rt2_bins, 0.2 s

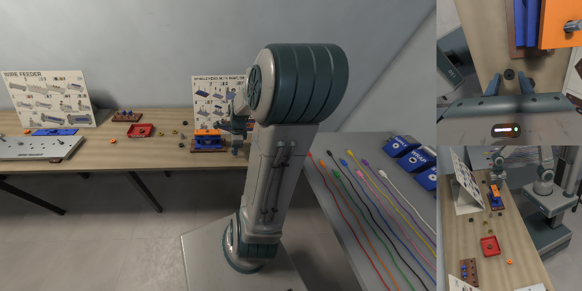R 414 -107 28, 0 0 -100, 95 -31 0, 39. Camera -1 123 556, 64 -23 -73, -33 -94 0

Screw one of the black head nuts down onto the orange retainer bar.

0 128 128 122 128 128 128 164
